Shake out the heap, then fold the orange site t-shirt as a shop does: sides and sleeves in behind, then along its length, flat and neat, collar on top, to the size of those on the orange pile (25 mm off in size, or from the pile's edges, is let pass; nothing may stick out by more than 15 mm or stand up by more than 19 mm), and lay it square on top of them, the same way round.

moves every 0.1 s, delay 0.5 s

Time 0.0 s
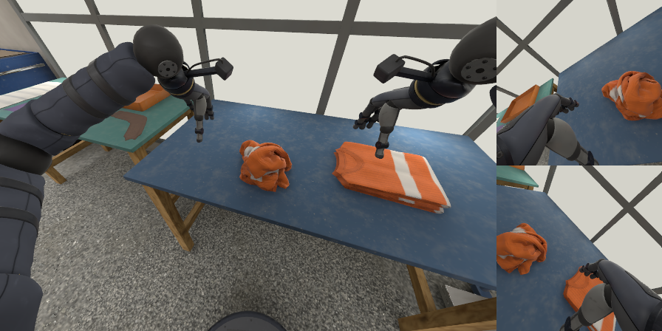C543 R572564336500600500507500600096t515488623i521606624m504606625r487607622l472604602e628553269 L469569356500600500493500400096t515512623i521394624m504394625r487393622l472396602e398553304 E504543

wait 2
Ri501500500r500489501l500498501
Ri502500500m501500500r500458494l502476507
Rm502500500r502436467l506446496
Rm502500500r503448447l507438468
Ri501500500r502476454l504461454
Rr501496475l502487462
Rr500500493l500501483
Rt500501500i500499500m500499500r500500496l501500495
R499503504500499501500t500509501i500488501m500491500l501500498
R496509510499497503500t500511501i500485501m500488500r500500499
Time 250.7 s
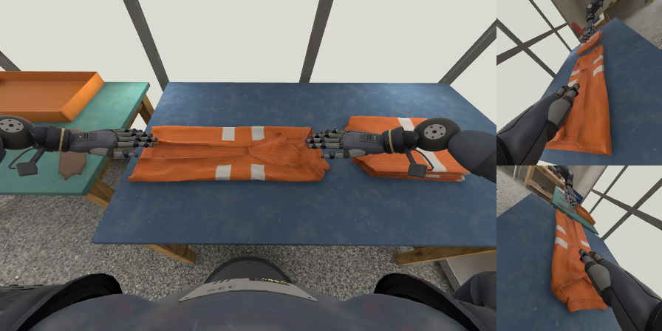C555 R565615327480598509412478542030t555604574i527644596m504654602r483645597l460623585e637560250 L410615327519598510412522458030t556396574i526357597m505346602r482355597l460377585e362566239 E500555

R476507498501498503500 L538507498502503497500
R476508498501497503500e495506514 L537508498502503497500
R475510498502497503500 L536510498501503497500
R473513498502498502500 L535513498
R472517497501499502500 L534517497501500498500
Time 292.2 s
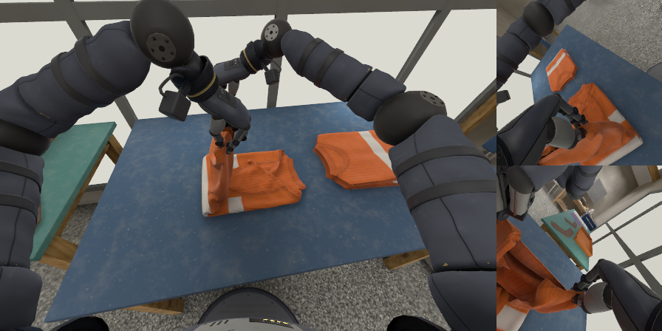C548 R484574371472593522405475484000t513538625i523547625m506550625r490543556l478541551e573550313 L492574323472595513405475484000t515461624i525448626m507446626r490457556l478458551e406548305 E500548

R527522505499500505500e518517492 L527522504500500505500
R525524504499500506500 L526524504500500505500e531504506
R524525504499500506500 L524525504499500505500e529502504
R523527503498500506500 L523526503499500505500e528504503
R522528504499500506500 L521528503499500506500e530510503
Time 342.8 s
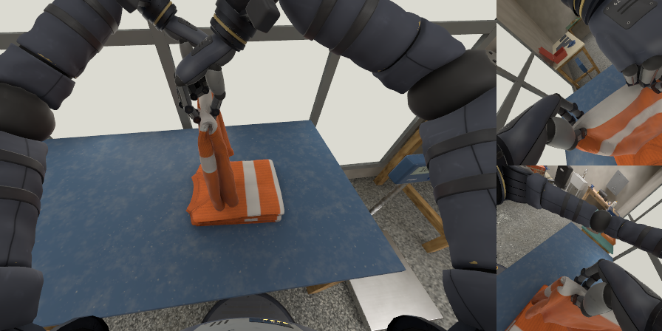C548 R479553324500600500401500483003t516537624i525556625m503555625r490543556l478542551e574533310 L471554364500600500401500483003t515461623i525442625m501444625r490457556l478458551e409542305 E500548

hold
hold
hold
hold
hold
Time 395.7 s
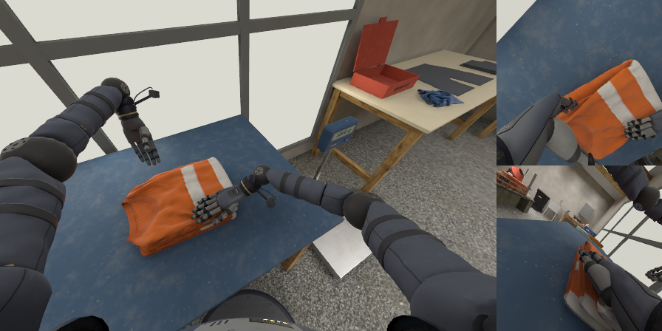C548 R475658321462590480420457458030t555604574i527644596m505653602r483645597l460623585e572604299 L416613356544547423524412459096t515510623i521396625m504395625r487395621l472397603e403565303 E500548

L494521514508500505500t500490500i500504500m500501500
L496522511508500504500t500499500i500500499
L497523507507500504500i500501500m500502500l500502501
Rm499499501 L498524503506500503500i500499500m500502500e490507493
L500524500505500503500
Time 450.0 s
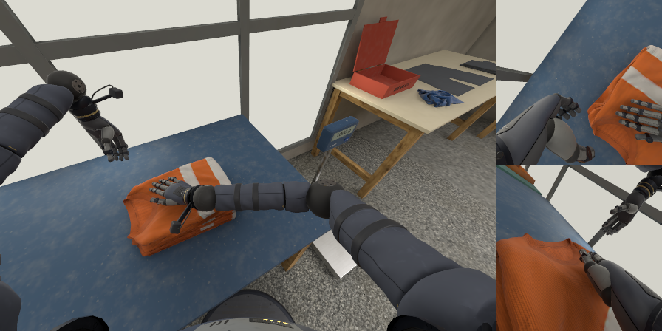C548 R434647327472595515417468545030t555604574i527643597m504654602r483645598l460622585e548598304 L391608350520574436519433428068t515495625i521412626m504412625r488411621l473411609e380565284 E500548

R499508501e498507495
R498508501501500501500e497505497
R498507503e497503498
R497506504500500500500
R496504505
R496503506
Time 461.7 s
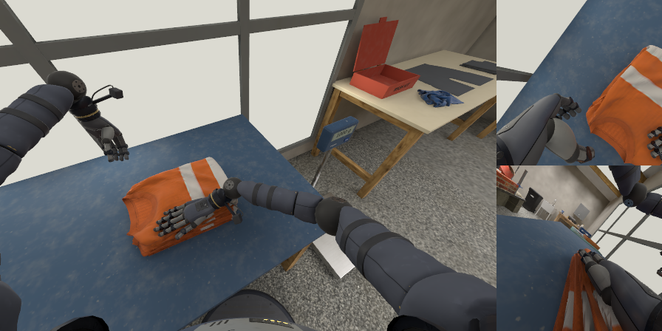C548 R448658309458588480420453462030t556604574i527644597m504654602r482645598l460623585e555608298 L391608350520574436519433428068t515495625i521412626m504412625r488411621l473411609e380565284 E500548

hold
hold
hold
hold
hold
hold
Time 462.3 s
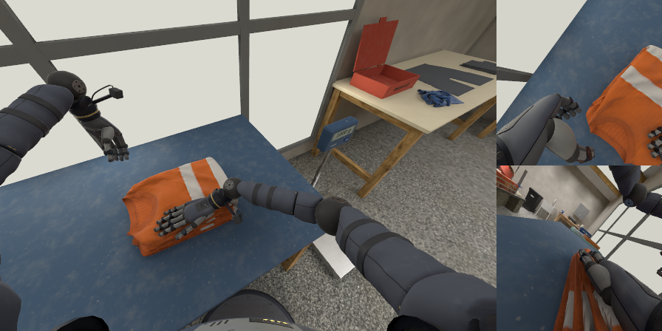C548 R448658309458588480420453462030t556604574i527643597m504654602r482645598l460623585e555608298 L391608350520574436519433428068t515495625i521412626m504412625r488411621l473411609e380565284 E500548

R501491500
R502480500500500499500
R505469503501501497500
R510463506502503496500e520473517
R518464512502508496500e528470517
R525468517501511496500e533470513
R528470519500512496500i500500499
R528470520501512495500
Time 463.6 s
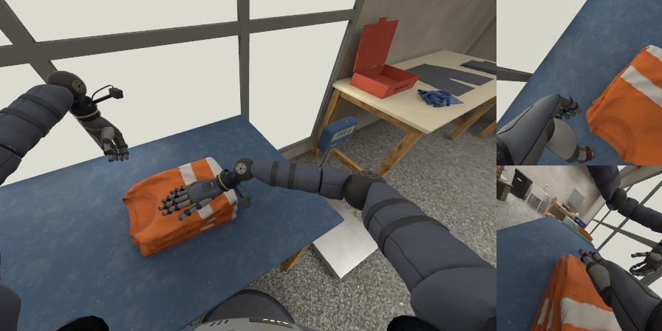C548 R460634318463592489411462476029t556604574i527643597m504654602r482645598l460623585e574587308 L391608350520574436519433428068t515495625i521412626m504412625r488411621l473411609e380565284 E500548

R523477531499515496500e515469499
R523477531500515497500
R522477530500515497500
R518481524500512497500
R513486517500508498500
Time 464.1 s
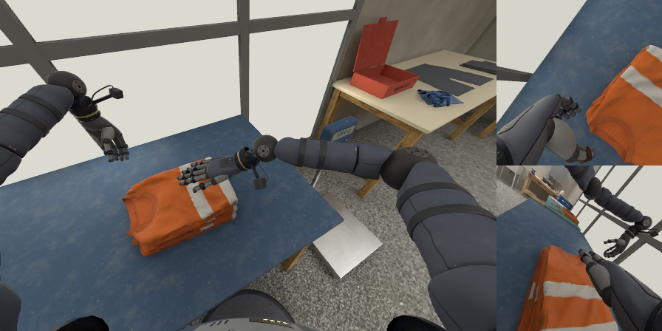C548 R474619331470595499405470499030t556604574i527644597m504654602r482645598l460623585e587569309 L391608350520574436519433428068t515495625i521412626m504412625r488411621l473411609e380565284 E500548

R507493509500504499500
hold
R500500500
hold
R499501499
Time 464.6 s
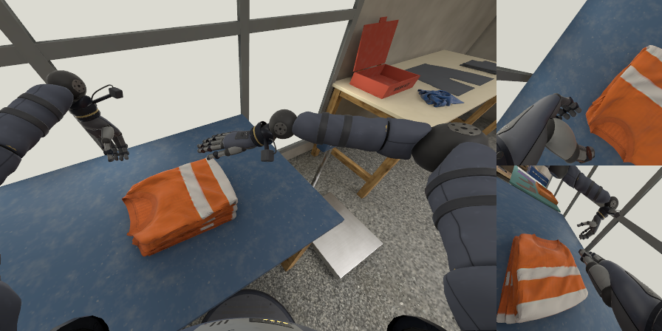C548 R486608346475597506406475523030t556604574i527644597m504654602r482645598l460623585e592558307 L391608350520574436519433428068t515495625i521412626m504412625r488411621l473411609e380565284 E500548

R493505499500501500500
R485510498
R476516497501501500500
R469520496501501500500e473500511
R466522496501502500500e469502511 Le499497498
R466522496e470505509
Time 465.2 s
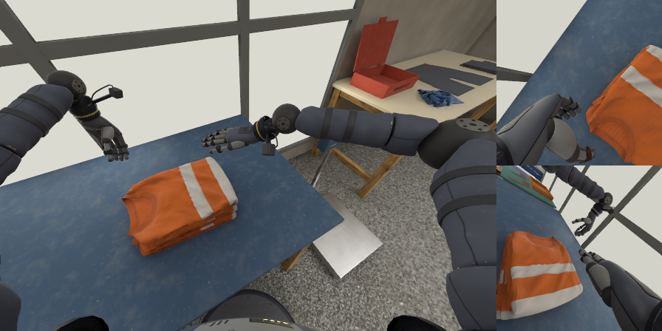C548 R485608348476597506407475526030t556604574i527644597m504654602r482645598l460623585e592557308 L391608350520574436519433428068t515495625i521412626m504412625r488411621l473411609e380565284 E500548

R466522495500502501500
R467522496
R467522496501502501500
R466522496
R465521496501502500500
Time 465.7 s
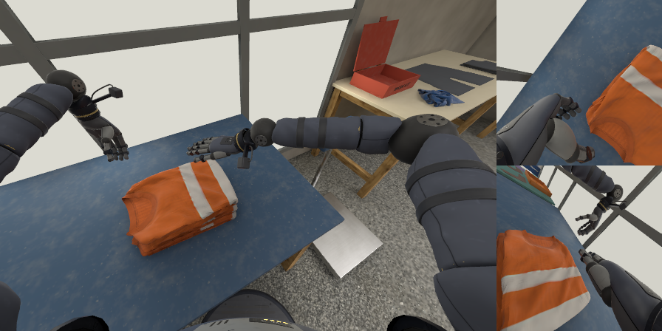C548 R470618346476597507407475528030t556604574i527644597m504654602r482645598l460623585e578559313 L391608350520574436519433428068t515495625i521412626m504412625r488411621l473411609e380564284 E500548

R465518496
R464517497500502501500
R464517497
R465518497501501501500e468529489
R469519497501501501500e472536485
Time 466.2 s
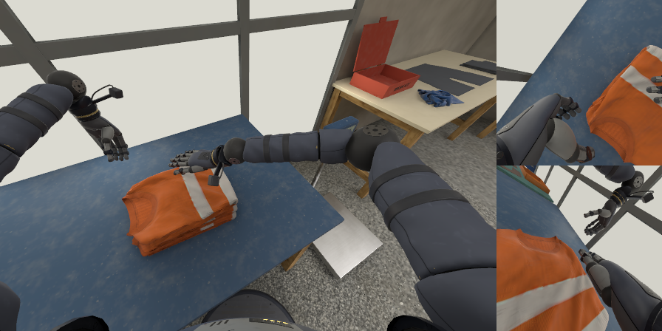C548 R451630344476597509408474531030t556604574i527644597m504654602r482645598l460623585e560568315 L391608350520574436519433428068t515495625i521412626m504412625r488411621l473411609e380564284 E500548

R481520498501501501500e481533486
R492518500e490524489
R498512500e496514494
R500504500
hold
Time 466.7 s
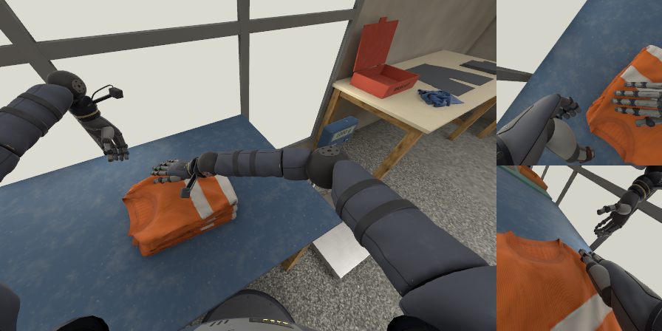C548 R432640342475596509410474533030t556604574i527644597m504654602r482645598l460623585e542582310 L391608350520574436519433428068t515495625i521412626m504412625r488411621l473411609e380564284 E500548

hold
R500502500
R501504500e500508496
R500506500e500511494
R500508500e499510495
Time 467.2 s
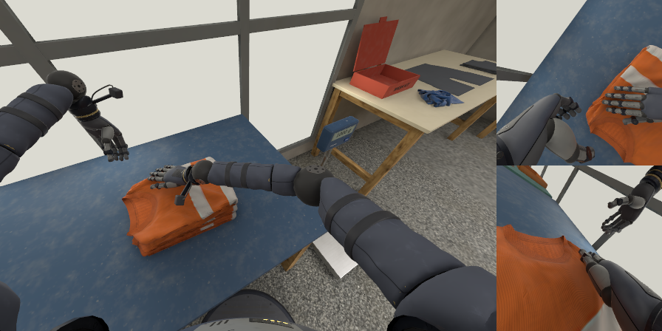C548 R430645342475596510410473533030t556604574i527644597m504654602r482645598l460623585e539588307 L391608350520574436519433428068t515495625i521412626m504412625r488411621l473411609e380564284 E500548

R500509499
R500509500
R500509500
R500509500
R500507500
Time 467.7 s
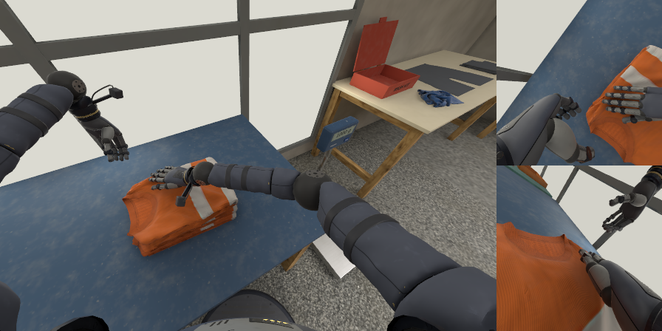C548 R430648342475596510410473533030t556604574i527644597m504654602r482645598l460623585e538592305 L391608350520574436519433428068t515495625i521412626m504412625r488411621l473411609e380564284 E500548

R501505500
R501503500m500500499
Rm500499499
R501501500499500500500m500499499
Rm500500499
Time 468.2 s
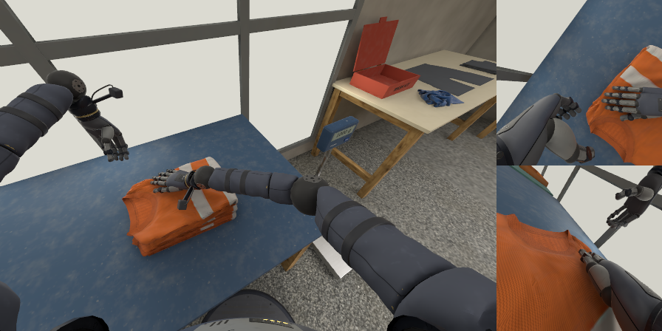C548 R430653342474596510410472533030t556604574i527644597m504654602r482645598l460623585e537594304 L391608350520574436519433428068t515495625i521412626m504412625r488411621l473411609e380564284 E500548

Rm500500498
R500499500m500500498
R500492500m500500497
R501483500m500501495
R504473500m501503493
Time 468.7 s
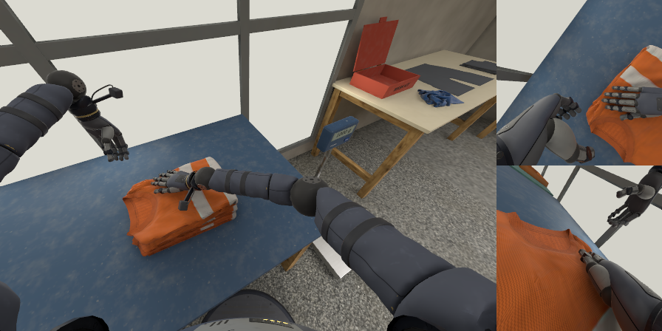C548 R430653342474596510410472533029t556604574i527644597m504653603r482645598l460623585e537594304 L391608350520574436519433428068t515495625i521412626m504412625r488411621l473411609e380564284 E500548

R508467500m500501499
R520469502500500499500m500502500
R530475504500499499500
R535479505m500498503e536485509
R536479504499498500500m500498503
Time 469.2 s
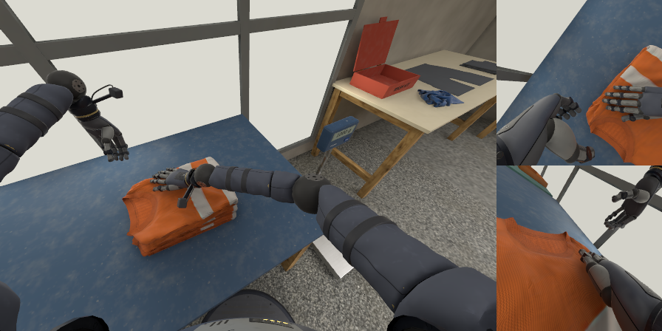C548 R431647342474596509410473534030t556604574i527644597m504654599r482645598l460623585e540592306 L391608350520574436519433428068t515495625i521412626m504412625r488411621l473411609e380564284 E500548

R535479503499498499500
R535479504
R535479504499499499500
R535479504499498499500
R535479504
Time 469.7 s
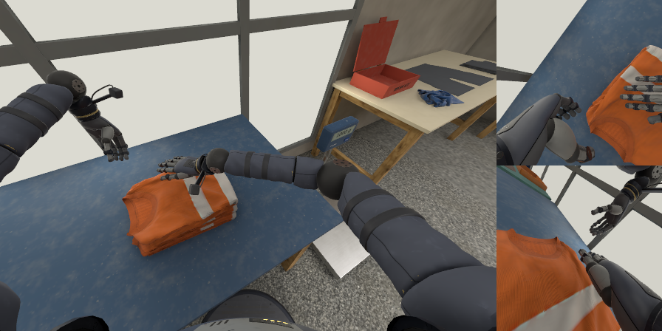C548 R446633344475596509409473532030t556604574i527644597m504654601r482645598l460623585e556585311 L391608350520574436519433428068t515495625i521412626m504412625r488411621l473411609e380564284 E500548

R534479505500498500500
R535479504500498499500e528485496
R535479504499498499500e529485494
R535479504e528489492
R533480504500498499500e526491491
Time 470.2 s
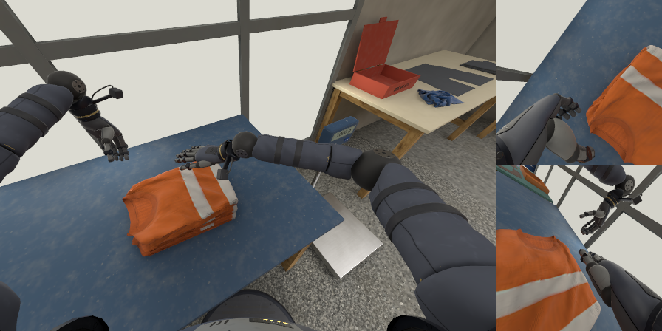C548 R465621346476597508408475530030t556604574i527644597m504654602r482645598l460623585e574578311 L391608350520574436519433428068t515495625i521412626m504412625r488411621l473411609e380564284 E500548

R527483503e519491493
R519488502
R510494501
R503498501499500500500
hold
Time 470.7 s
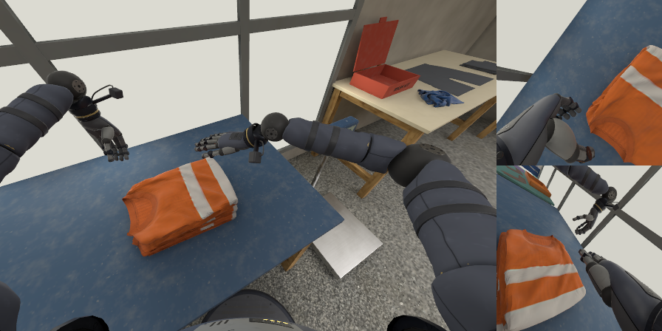C548 R484610348477597507407476527030t556604574i527644597m504654602r482645598l460623585e590571307 L391608350520574436519433428068t515495625i521412626m504412625r488411621l473411609e380564284 E500548

hold
Rl500501498
Rt510492504i499495505m500497502
Rt523467520i497484515m500487511r501494506l501500500
Rt515437538i496476520m500472518r503486513l503497504
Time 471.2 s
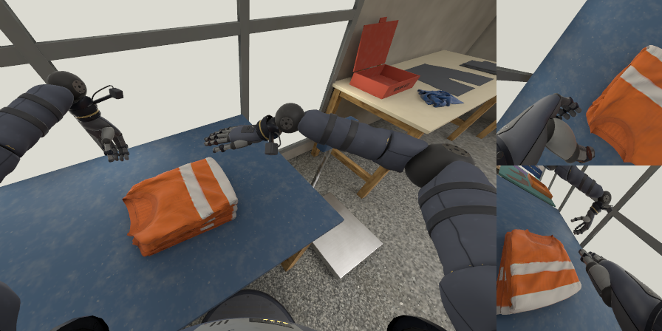C548 R489607349477597507407476526030t556604574i527644597m504654602r482645598l460623585e594570305 L391609350520574436519433428068t515495625i521412626m504412625r488411621l473411609e380564284 E500548

Rt481414546i495469521m500466519r504474519l507490512
Rt442413531m499472512r504475516l510483516
Rt448443514i498485507m500481506l508487512
Rt465468499m500488502r501486505
Rt486488497l502495503
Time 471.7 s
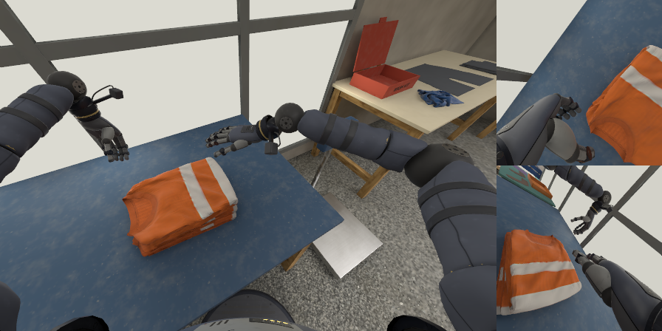C548 R489607349477597507407476526044t576577592i524630610m504640613r483639604l461623585e594570306 L391609350520574436519433428068t515495625i521412626m504412625r488411621l473411609e380564284 E500548

hold
Rl501500500
hold
hold
hold
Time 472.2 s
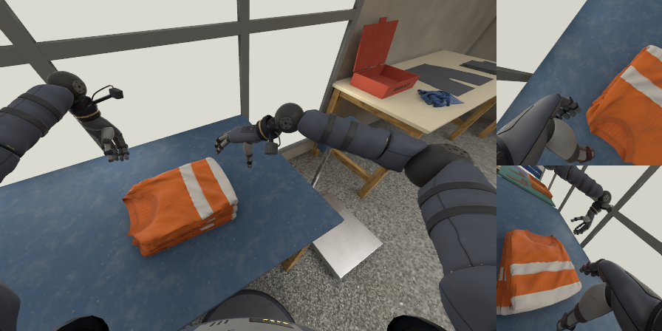C548 R489607349477597507407476526096t519490624i521606624m504607625r487609621l471604602e594570306 L391609350520574436519433428068t515495625i521412626m504412625r488411621l473411609e380564284 E500548

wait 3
R506498499500502499500 L496496492502501501500t500503500i500497500m500497500r500497500l500496499
R512495497499504498500 L490492483505502502500t500511500i500488500m500488500r500489500l500490496
R518491495499507497500 L483487473508502502500t500517498i500485499m500482500r500483500l499485493
R523489493499509497500 L478483466510502503500i500489499
R525488493499510496500 L476481463511502503500i500493498
R526488493498510496500 L477482463511503503500
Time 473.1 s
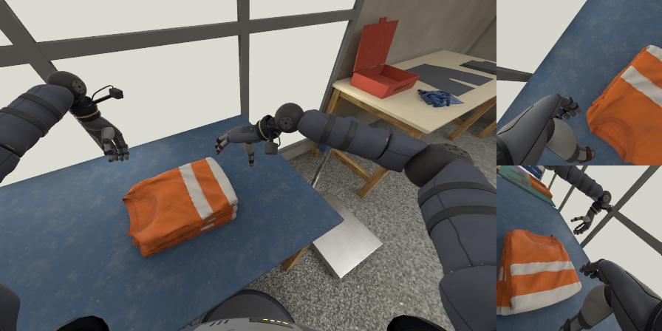C548 R491607349478597507407477528096t516488623i521606624m504606625r487607621l472603603e594570305 L390608347519576437519435427071t515496625i521410626m504410625r488409621l473409609e379564282 E500548

R526489494498510496500 L478483463511503504500r500499500
R525490494498510496500e518486488 L478484463511502504500i500499500
R525490494497511496500 L480489460510502502500
R525492493497512496500 L483494457510502501500
R525493493497512496500 L484496456511501502500
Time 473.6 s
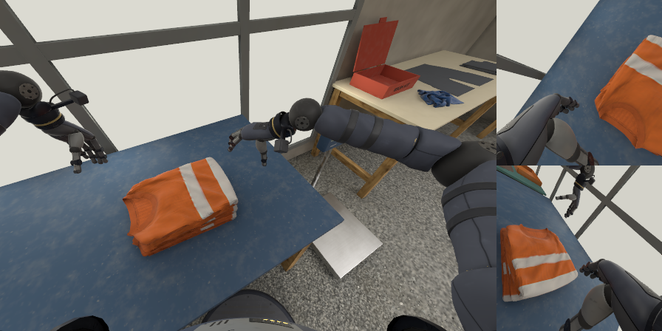C548 R502601346485599508411483543096t516488623i521606624m504606625r487607621l472603603e604564300 L379600332512586451518450416096t515512623i521395624m504394625r488394621l472395602e365560257 E500548

R526493493496512496500 L484496456511501502500e508487434
R526494493496513496500 L484496455510501502500e514491435
R524494493497512496500 L484496457510501501500e518495441
R520495494497510496500 L487497465508501501500
R514496496498507497500 L491498476506501501500
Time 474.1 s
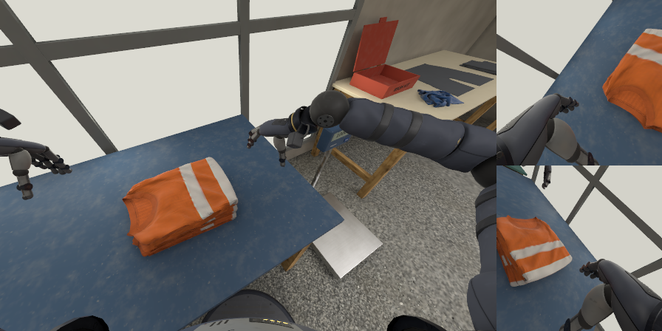C548 R516597343493600505422491561096t516488623i521606624m504606625r487607621l472603603e612558294 L369595311506595470517469406096t515512623i521394624m504394625r488393621l472395602e362552223 E500548

R507499499499504499500 L495500488
hold
hold
hold
hold
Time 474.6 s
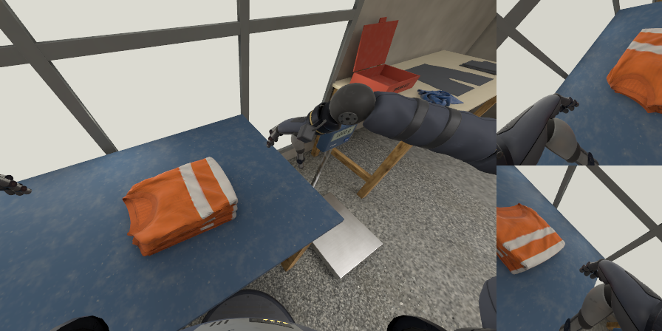C548 R528593339500600500436499577096t516488623i521606624m504606625r487607621l472603603e617554289 L361593291502599487516487402096t515512623i521394624m504394625r488393621l472395602e370549196 E500548

hold
hold
hold
hold
hold
